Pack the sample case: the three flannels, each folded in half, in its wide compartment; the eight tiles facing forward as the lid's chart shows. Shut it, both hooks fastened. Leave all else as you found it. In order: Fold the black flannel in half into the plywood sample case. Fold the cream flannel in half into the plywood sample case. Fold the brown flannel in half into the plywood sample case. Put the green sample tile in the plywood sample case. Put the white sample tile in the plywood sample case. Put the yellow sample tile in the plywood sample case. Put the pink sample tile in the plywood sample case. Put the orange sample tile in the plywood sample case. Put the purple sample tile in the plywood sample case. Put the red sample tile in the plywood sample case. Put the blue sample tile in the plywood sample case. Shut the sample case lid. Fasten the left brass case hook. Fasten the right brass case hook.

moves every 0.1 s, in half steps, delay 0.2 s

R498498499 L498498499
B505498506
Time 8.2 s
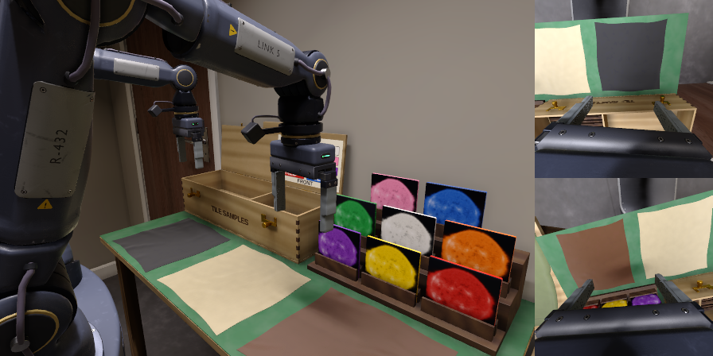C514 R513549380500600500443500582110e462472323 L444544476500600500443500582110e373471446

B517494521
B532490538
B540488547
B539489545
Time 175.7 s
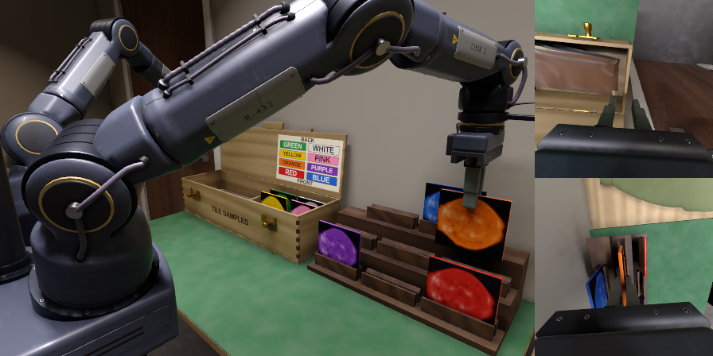C514 R587547386500600500427500432007e522477342 L439555544515598515431500573028e404460471

R420476576e482476519
R414480581
R412484581
R418490576
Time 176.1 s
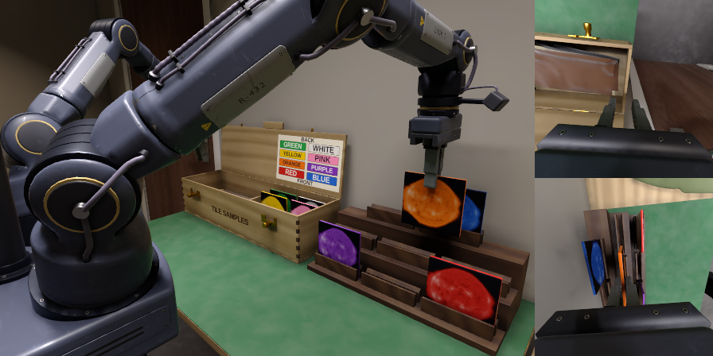C514 R574541399501600500427500432007e517470345 L439555544515598515431500573028e404460471

R419494575
R421498573
R418498576
R415498579
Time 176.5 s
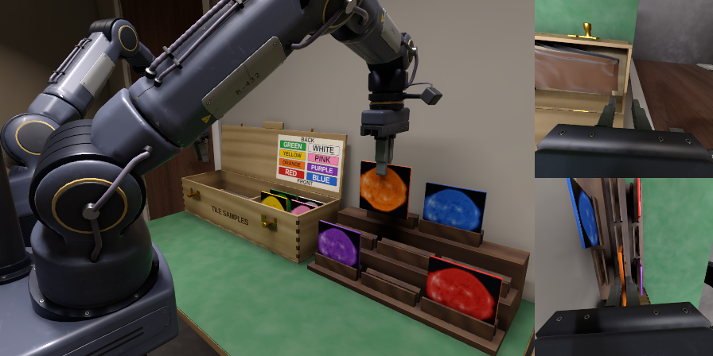C514 R557539416501600500427500432007e514466351 L439555544515598515431500573028e404460471

R415498579
R418498576
R416498577
R419498575e487512557
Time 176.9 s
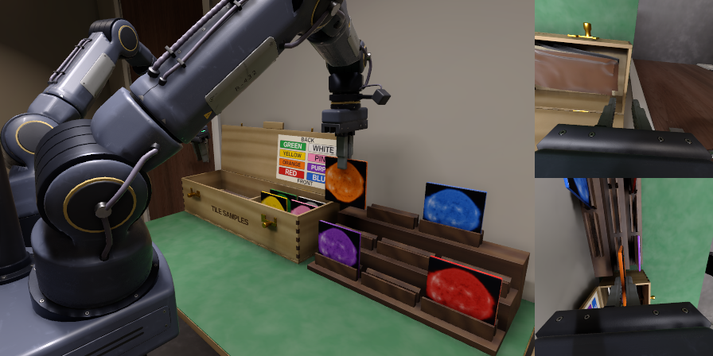C514 R540539432501600500427500432007e510465360 L439555544515598515431500573028e404460471

R421500573
R422500572501500501500
R425498569
R431498561
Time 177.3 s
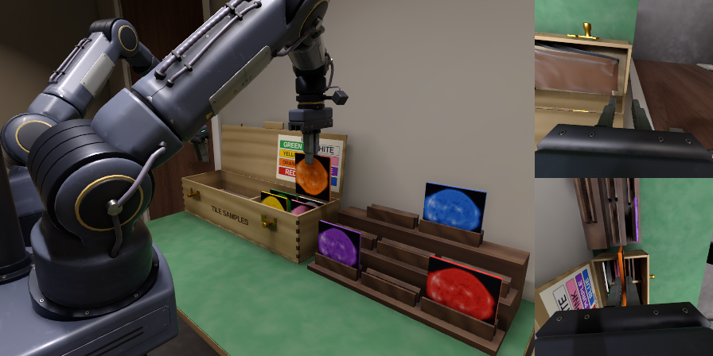C514 R524539447501600499427500432007e507466372 L439555544515598515431500573028e404460471

R433500560
R439500554
R445500549
R449502545
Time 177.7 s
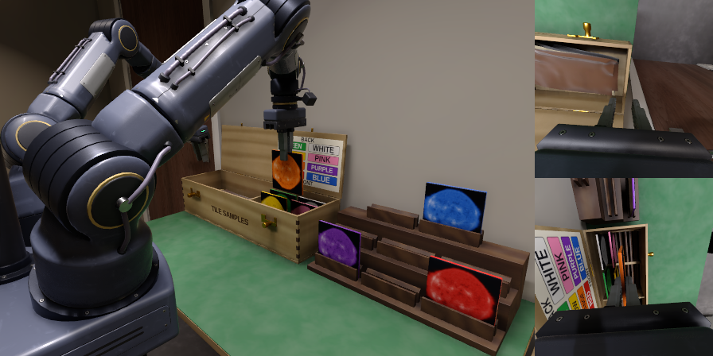C514 R509540461500600500427500432007e502469384 L439555544515598515431500573028e404460471

R454504541
R464502532
R476500521
R487498509
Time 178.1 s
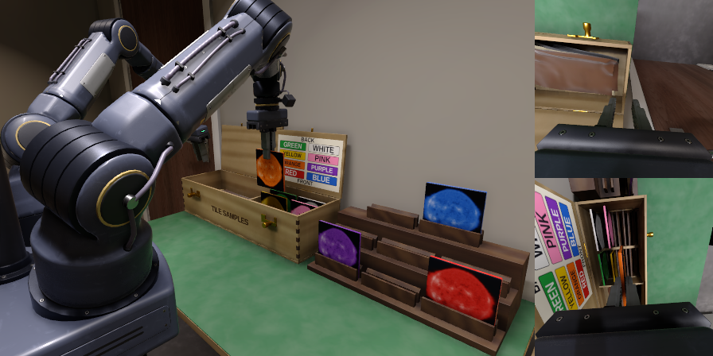C514 R499541472500600500427500432007e496472394 L439555544515598515431500573028e404460471

hold
R500498497
hold
hold
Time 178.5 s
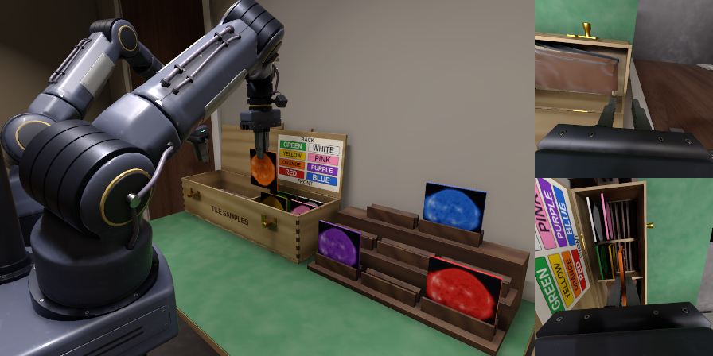C514 R495541475500600500427500432007e493473397 L439555544515598514431500573028e404460471

hold
R502498496
hold
R500498494
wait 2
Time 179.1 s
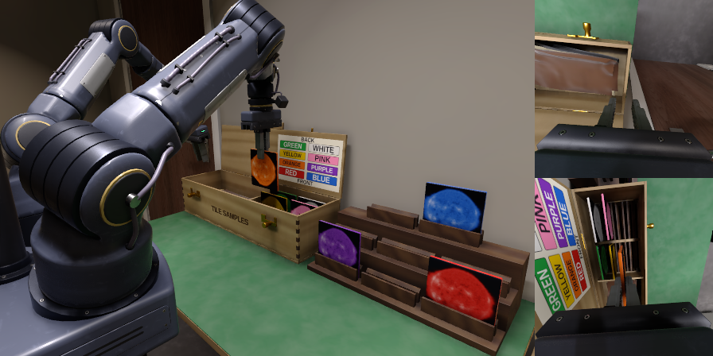C514 R496541475500600500427500432007e494473397 L439555544515598514431500573028e404460471

hold
R500510497
R500524497
R502540496
R500546497
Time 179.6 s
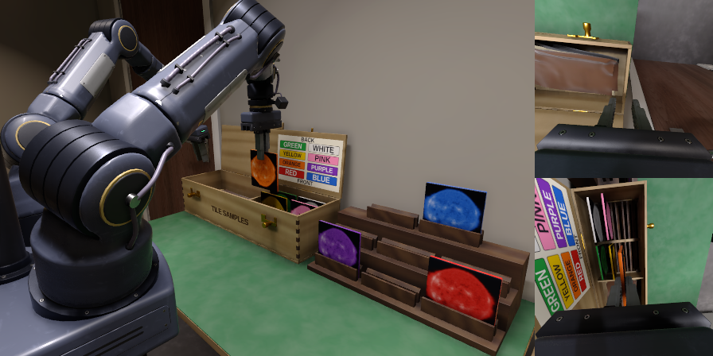C514 R496544475500600500427500432007e494474397 L439555544515598514431500573028e404460471

R500550497e514526509
R500552497
R500554497
R499548499
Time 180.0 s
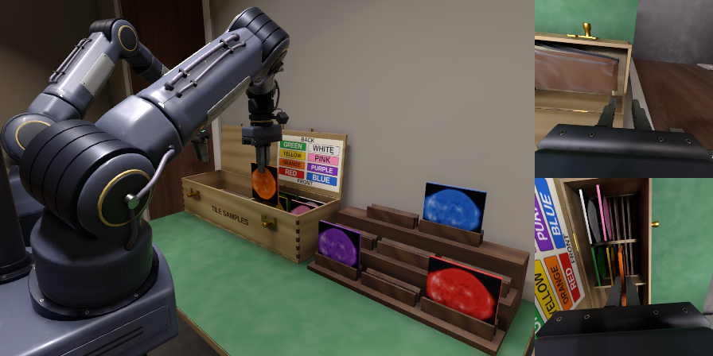C514 R496553475500600500427500432007e496476398 L439555544515598514431500573028e404460471

R497540497
R500526497
R500512497
hold
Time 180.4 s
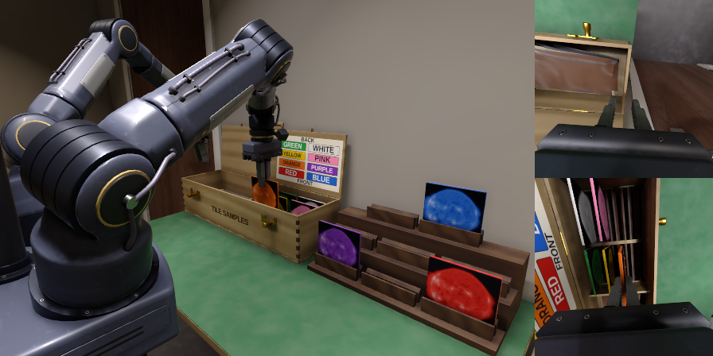C514 R496562475500600500427500432007e497481399 L439555544515598514431500573028e404460471

hold
hold
R500498497
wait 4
R499498496
R499502496
R499506496
R497508497
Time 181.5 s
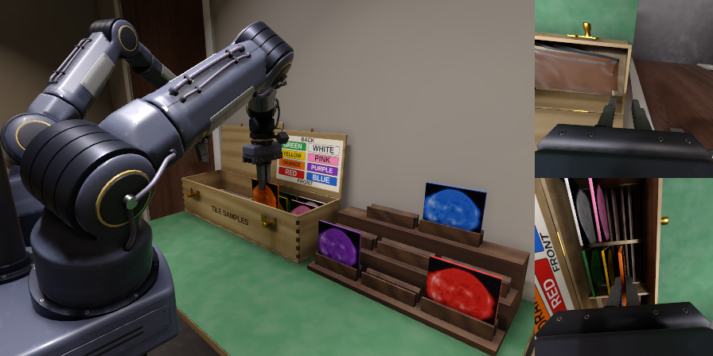C514 R496564475500600500427500432007e497482400 L439555544515598514431500573028e404460471

R499508499
R500508497
R500510497
R499510496
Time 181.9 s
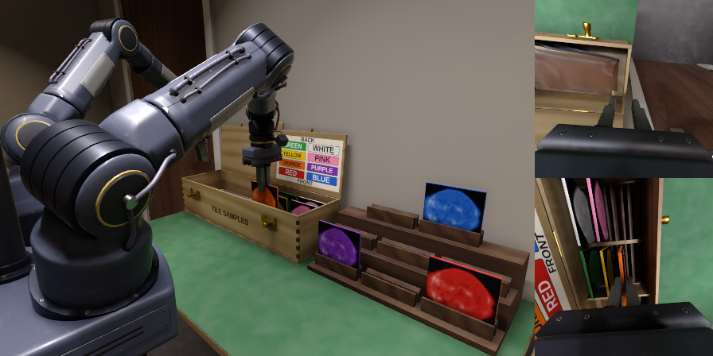C514 R495565475500600500427500432007e497482400 L439555544515598514431500573028e404460471

R499510496
R500510497
R500510497
R499510499
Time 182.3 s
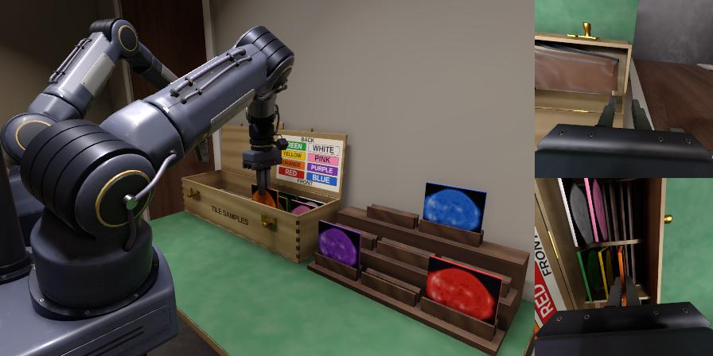C514 R495568475500600500427500432007e498483400 L439555544515598514431500573028e404460471

R500508497
R500508497
R500508497
R499510496
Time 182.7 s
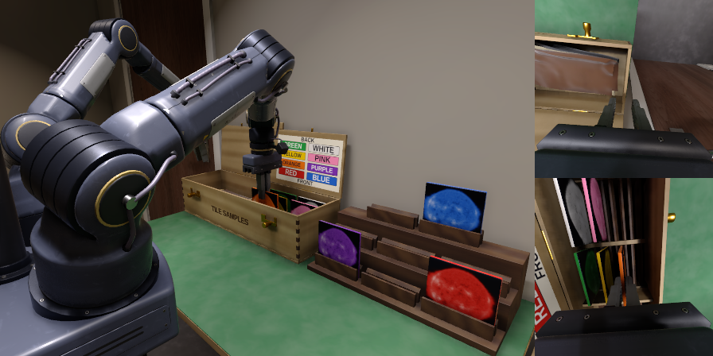C514 R495571475500600500427500432007e498484401 L439555544515598514431500573028e404460471

R500510497
R500510497
R500510497
R500508497
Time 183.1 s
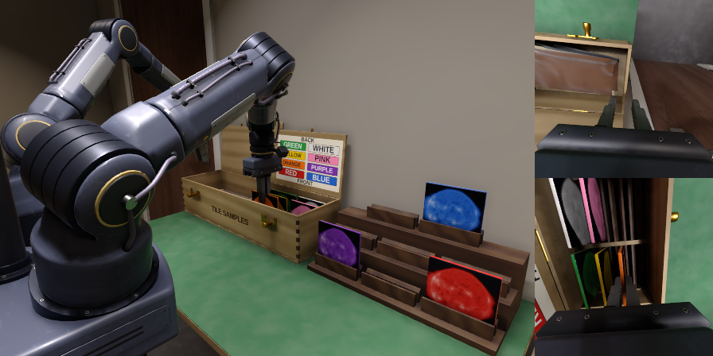C514 R495573475500600500427500432007e498485401 L439555544515598514431500573028e404460471

R500506497
R500502497
hold
hold
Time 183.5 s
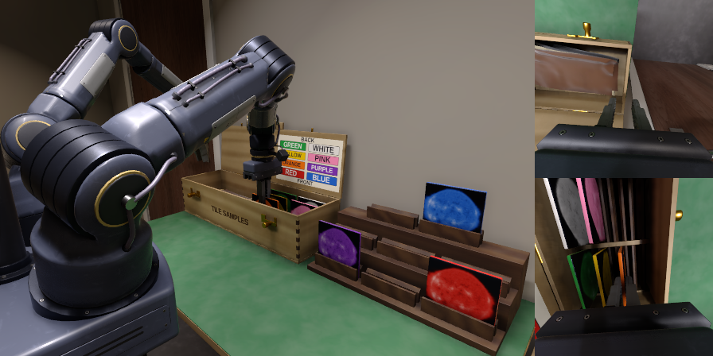C514 R495575475500600500427500432007e498487402 L439555544515598514431500573028e404460471

R500496497500500500512
R499498499
hold
hold
hold
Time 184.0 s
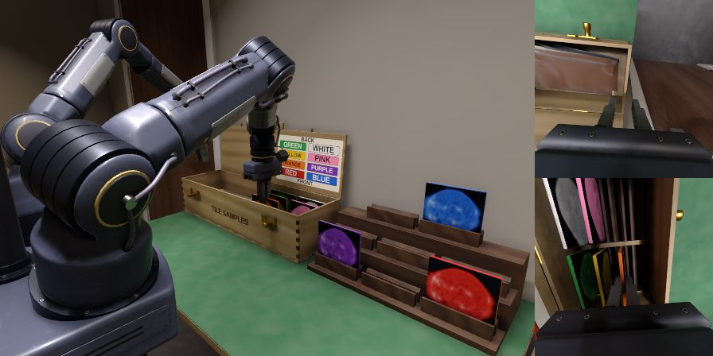C514 R495575475500600500427500432007e498487402 L439555544515598514431500573028e404460471

hold
hold
hold
R500480497
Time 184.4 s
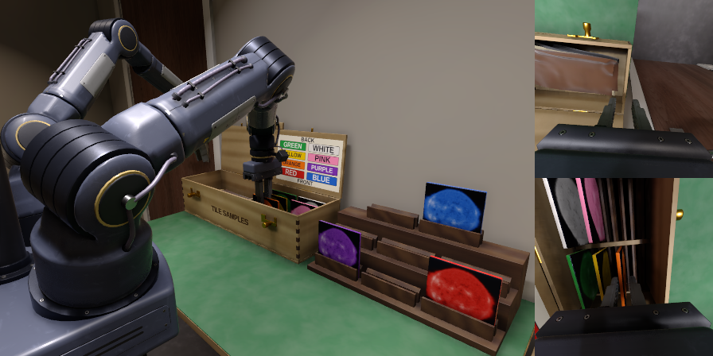C514 R495575475500600500427500432019e498487402 L439555544515598514431500573028e404460471

R500460497
R500446497
R502448493500500500503
R511456479
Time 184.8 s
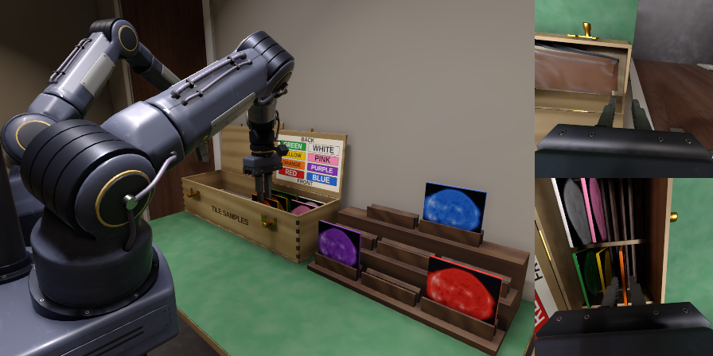C514 R495569475500600500427500432019e497484401 L439555544515598514431500573028e404460471

R524470460500500500506
R542480433e537472443
R555484414500500500508
R561490409
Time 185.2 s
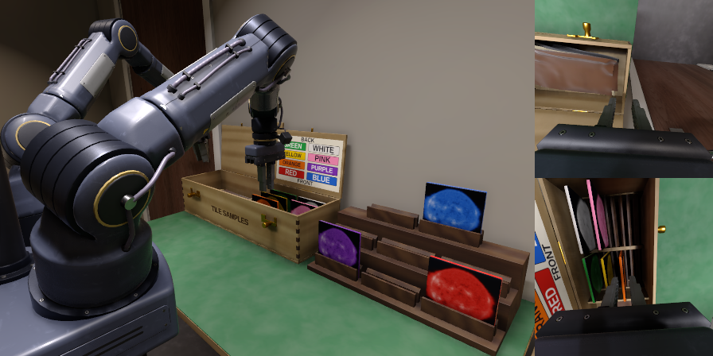C514 R499563470500600500427500432024e499479397 L439555544515598514431500573028e404460471

R562492407
R560496411
R559498413
R562500410
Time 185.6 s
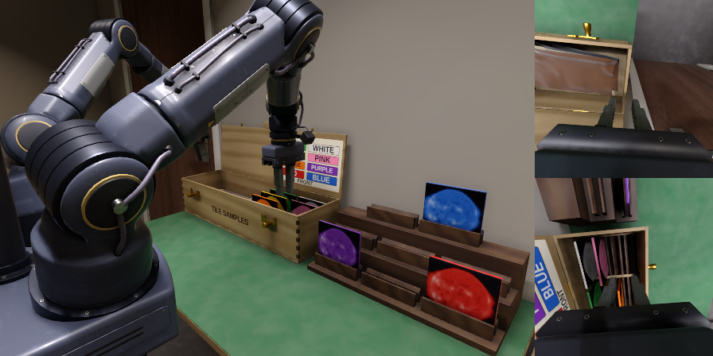C514 R511561452500600500427500432027e507472381 L439555544515598514431500573028e404460471

R562500410
R562502413
R559502418e518496436
R551506431
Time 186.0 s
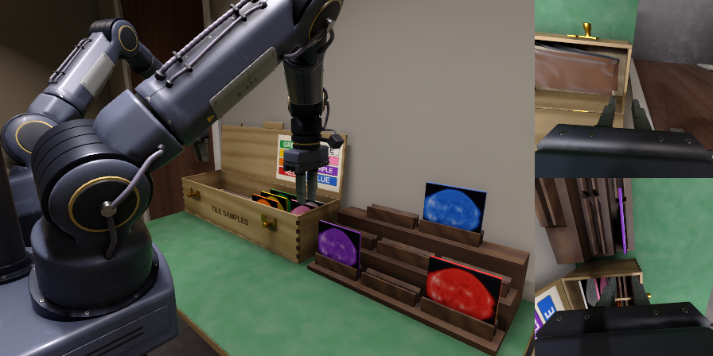C514 R524561434500600500427500432027e511468366 L439555544515598514431500573028e404460471

R546512440
R538526453
R530538465
R515546478
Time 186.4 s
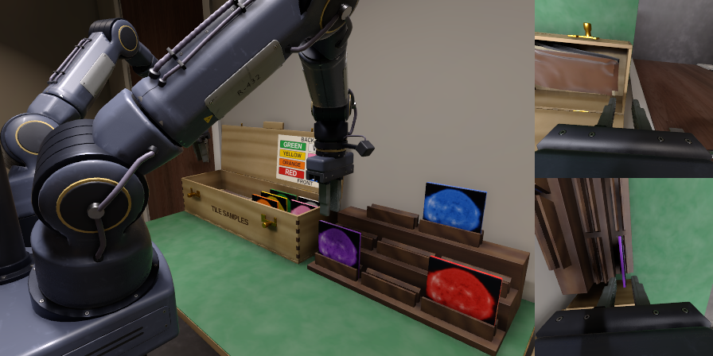C514 R534563421500600500427500432027e514467355 L439555544515598515431500573028e404460471

R506544492
R499534499
R497524500
hold
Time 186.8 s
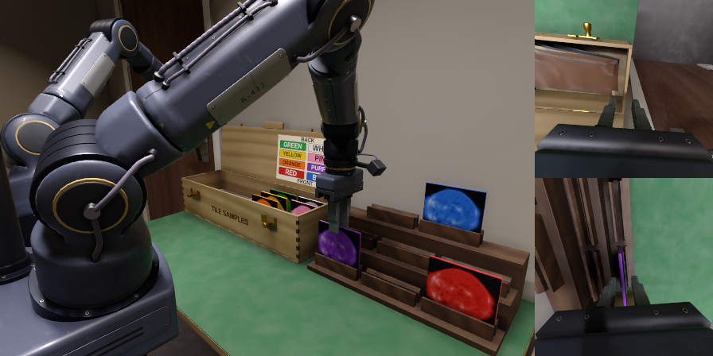C514 R537572417500600500427500432027e516471354 L439555544515598515431500573028e404460471

hold
hold
hold
hold
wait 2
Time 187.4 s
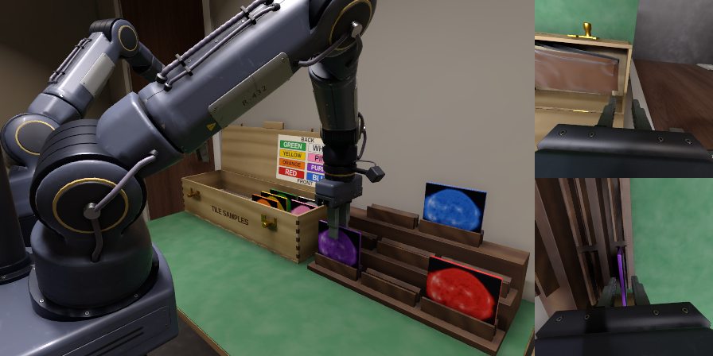C514 R537574417500600500427500432027e517472355 L439555544515598515431500573028e404460471

hold
hold
R500500500500500500493
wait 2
R497498497500500500493
hold
R499498499501500499495
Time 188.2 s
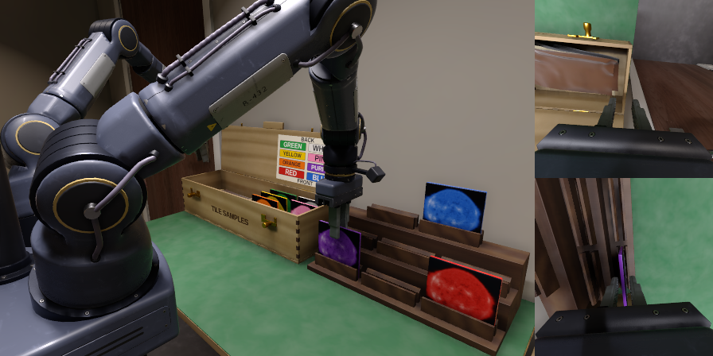C514 R537575417500600500427500432014e517472355 L439555544515598515431500573028e404460471

hold
R499498499500500500497
hold
hold
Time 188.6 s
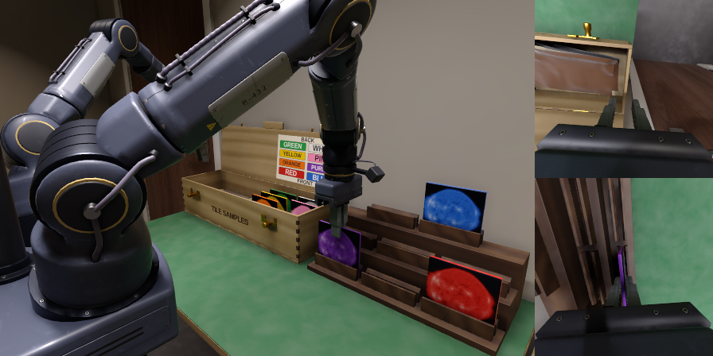C514 R537575417501600500427500432007e517472355 L439555544515598515431500573028e404460471

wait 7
R499488499
R499478499
R499460499
R499448499
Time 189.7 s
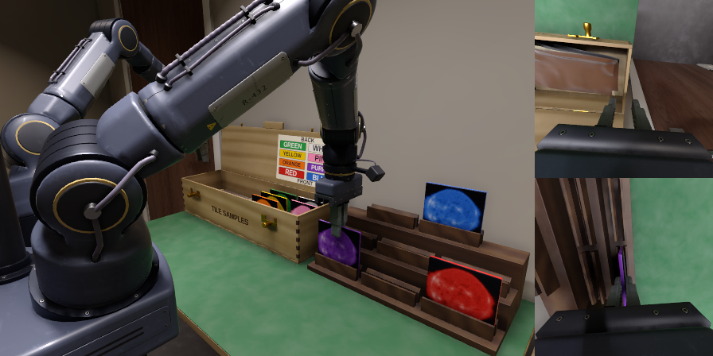C514 R537573417500600500427500432007e517472355 L439555544515598515431500573028e404460471

R499436499
R499430499
R499420501
R500414500
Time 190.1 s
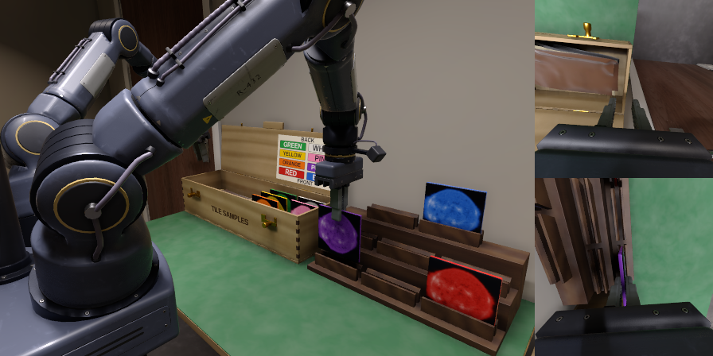C514 R537563417500600500427500432007e514467352 L439555544515598515431500573028e404460471

R499418501
R496426504
R487442522
R479456540
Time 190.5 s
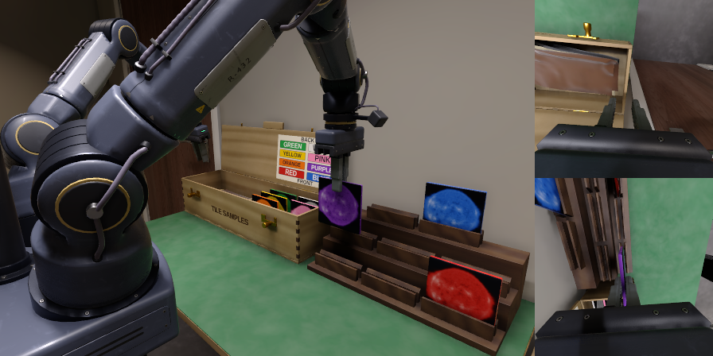C514 R537547418500600500427500432007e509461349 L439555544515598515431500573028e404460471

R470474553
R465486557e506514543
R464494559
R464500559
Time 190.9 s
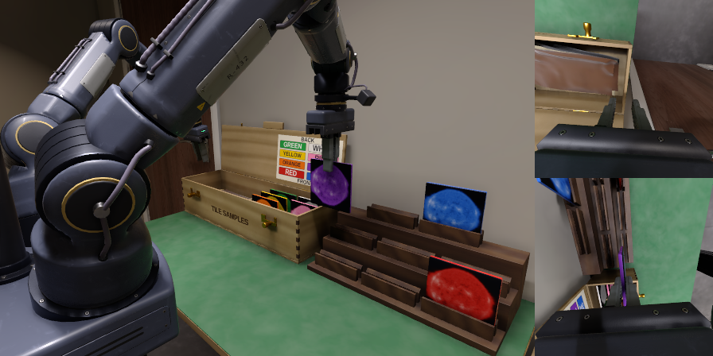C514 R533539426500600500427500432007e507460354 L439555544515598515431500573028e404460471

R462502560
R458502561
R455504564
R457506563
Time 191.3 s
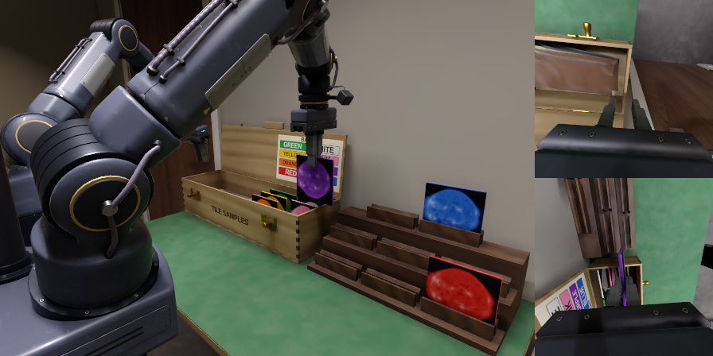C514 R525539439500600500427500432007e508463363 L439555544515598515431500573028e404460471

R464506550
R474504537
R486502518
hold
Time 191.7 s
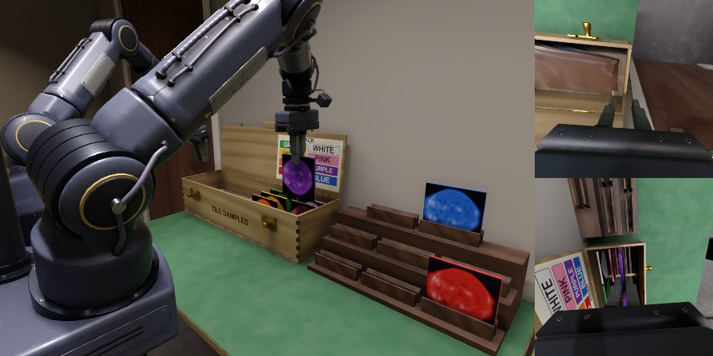C514 R517541451500600499427500432007e506466374 L439555544515598515431500573028e404460471

hold
hold
hold
R500508497
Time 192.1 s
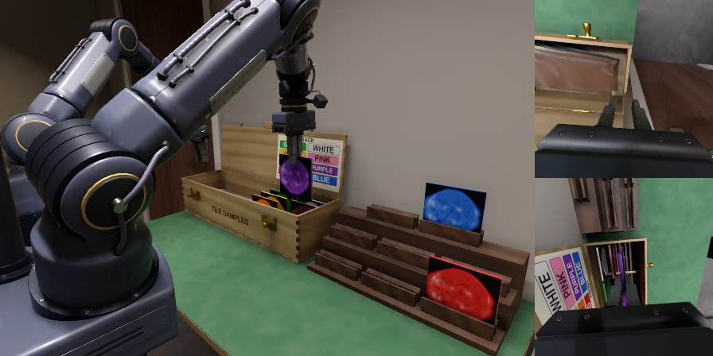C514 R516541453500600500427500432007e505467377 L439555544515598515431500573028e404460471

R500522497
R499540496
R497548497
R500552497
R500550497
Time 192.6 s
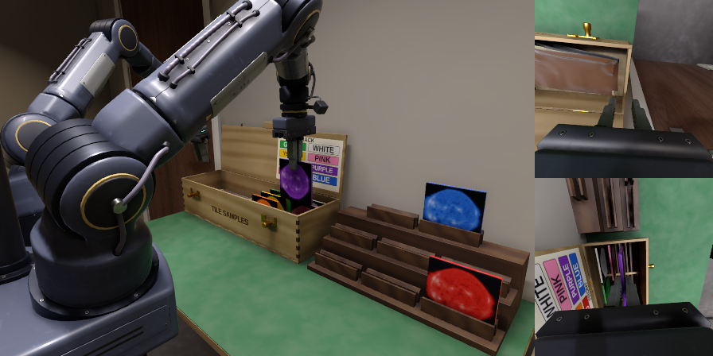C514 R516545453500600500427500432007e506468377 L439555544515598515431500573028e404460471

R500552497
R499550496
R500540494
R502526496
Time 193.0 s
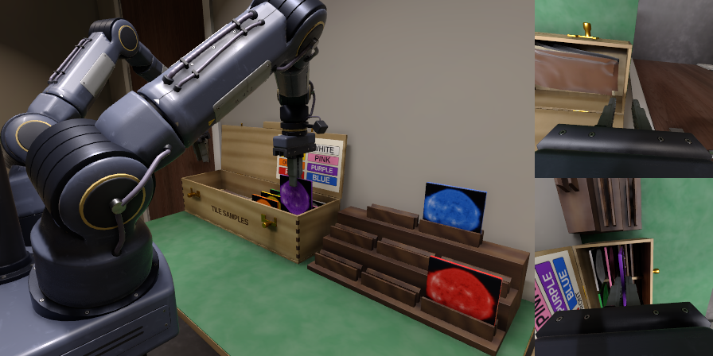C514 R516557453500600500427500432007e508472379 L439555544515598515431500573028e404460471

R502512496
Re507510499
R499498499
hold
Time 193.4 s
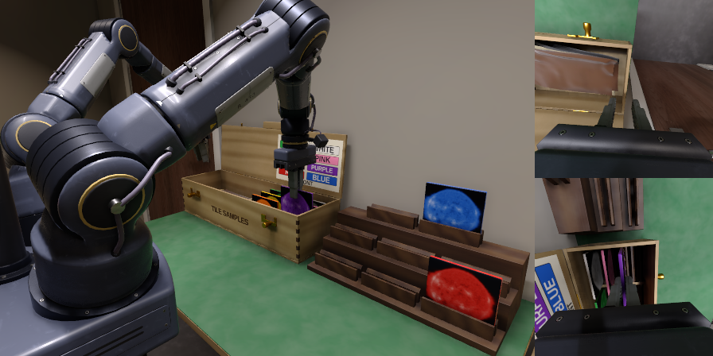C514 R517563452500600500427500432007e509474380 L439555544515598515431500573028e404460471

hold
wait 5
R500500497
R500504497
R500508497
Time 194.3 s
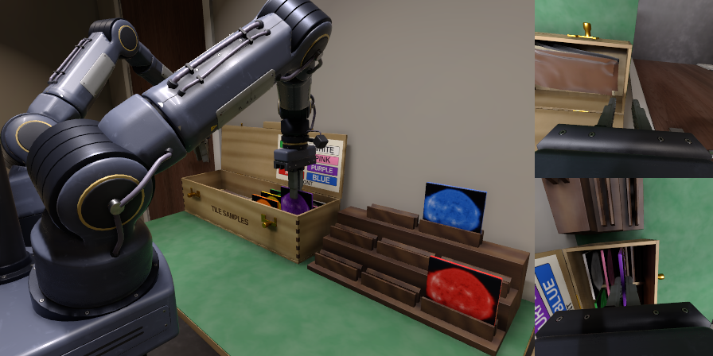C514 R517563452500600500427500432007e510475380 L439555544515598515431500573028e404460471

R500508497
R500510497
R499510496
R497510497
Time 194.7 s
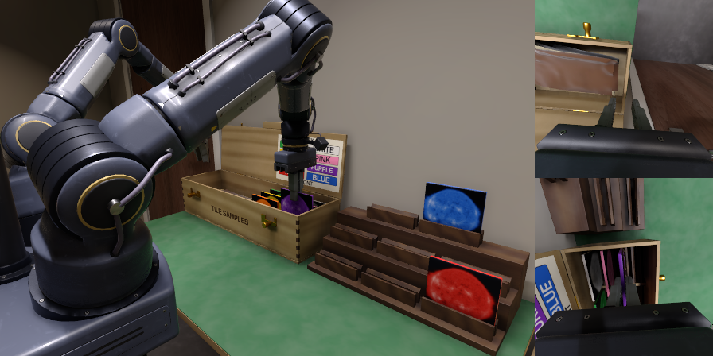C514 R517565452500600500427500432007e510476380 L439555544515598515431500573028e404460471

R499510499
R499510499
R500510497
R500510497
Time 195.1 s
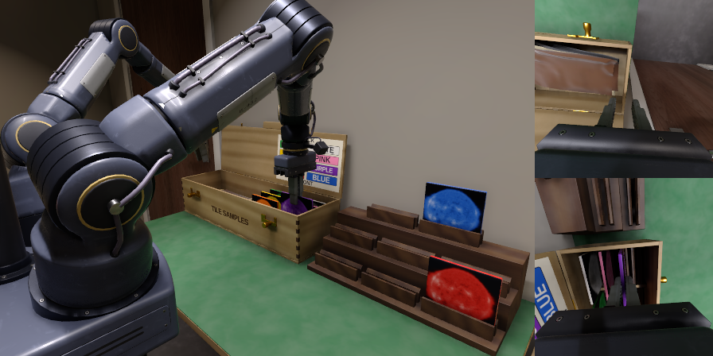C514 R517567452500600500427500432007e510477381 L439555544515598515431500573028e404460471

R499510499
R499508499
R497510497
R500510497
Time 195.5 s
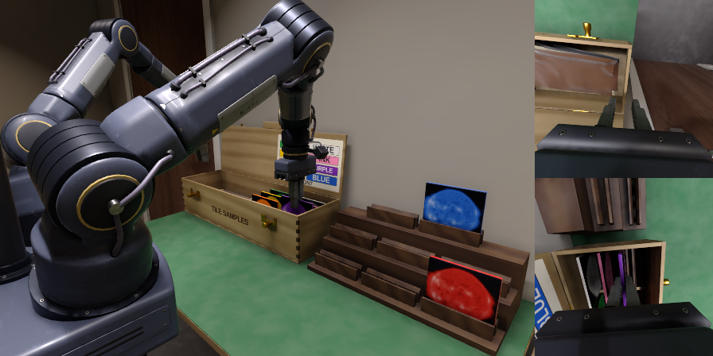C514 R517570452500600500427500432007e511478381 L439555544515598515431500573028e404460471

R500510497
R500508497
R499510499
R499510499
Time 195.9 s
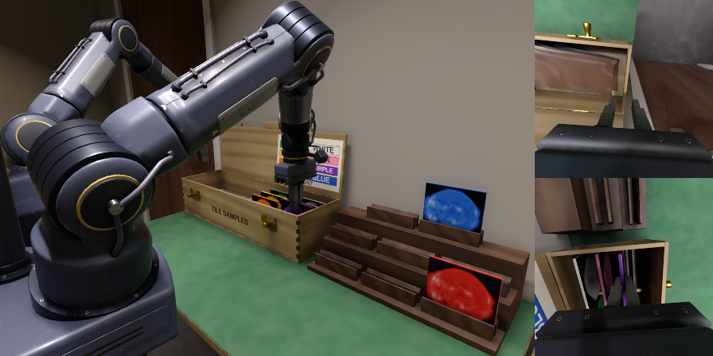C514 R517572452500600500427500432007e511479382 L439555544515598515431500573028e404460471

R500508497
R500504497
hold
hold
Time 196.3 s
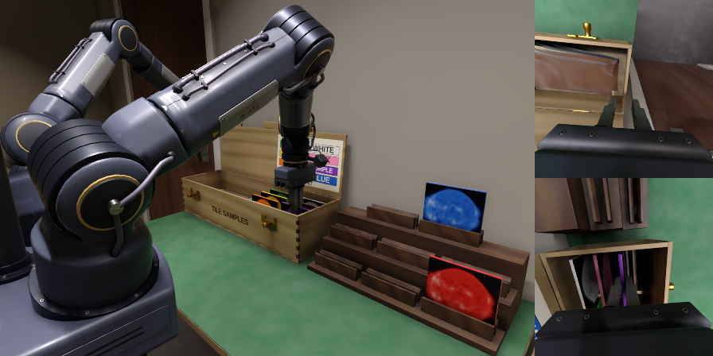C514 R517575452500600500427500432007e511480383 L439555544515598514431500573028e404460471

R499498499500500500512
hold
hold
hold
hold
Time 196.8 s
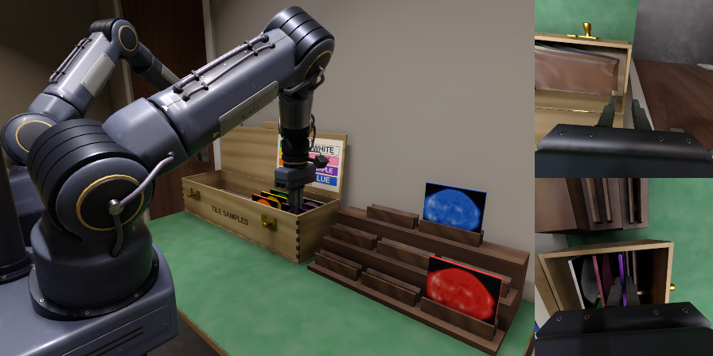C514 R517575452500600500427500432012e511480383 L439555544515598515431500573028e404460471

hold
R500480497
R500460497
R499442499
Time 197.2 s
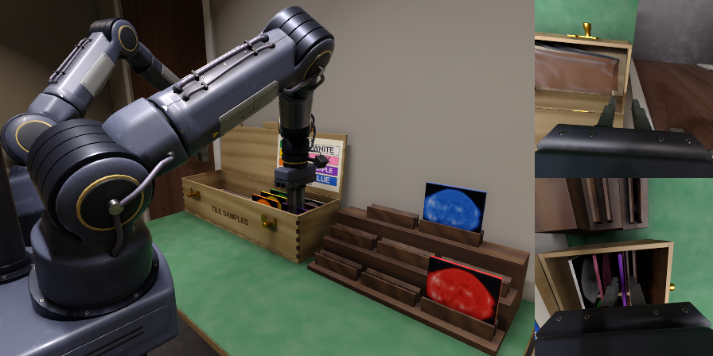C514 R517575452500600500427500432019e511480383 L439555544515598515431500573028e404460471

R499442496
R505452488
R516468473500500500505
R531482448
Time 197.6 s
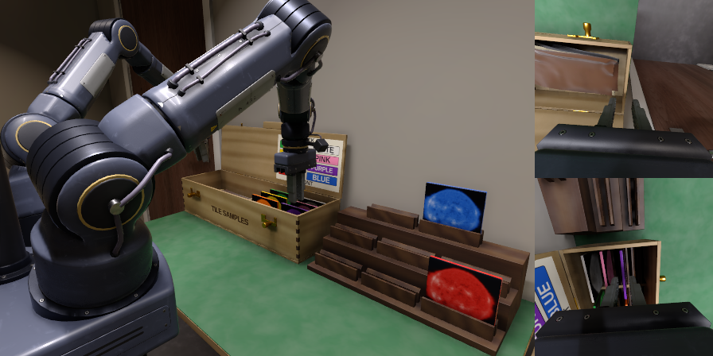C514 R517564452500600500427500432019e510475380 L439555544515598514431500573028e404460471

R548484425500500500507
R558488411
R562492407e520488426
R563496412
